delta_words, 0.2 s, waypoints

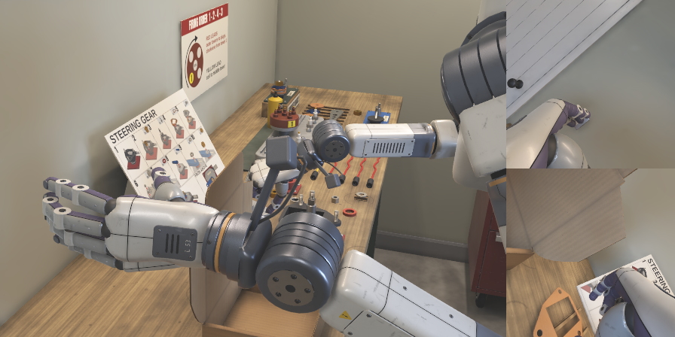R 20 597 1178, -31 92 24, -92 -23 -30, 35, tips 15 12 124, 15 81 125, 6 43 74, -10 40 66, -21 39 59. L -145 267 574, -58 -3 82, 81 9 58, 96, tips 15 12 123, 21 -106 124, 4 -106 125, -13 -107 122, -28 -104 102. Base. Camera 725, 1 39 92, 100 -2 0

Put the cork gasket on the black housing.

R left 7 down 19 near 3 cw 9 tipright 5 close 1t500500500i500500500m500500500r500500500l499500500 L right 0 B500500500
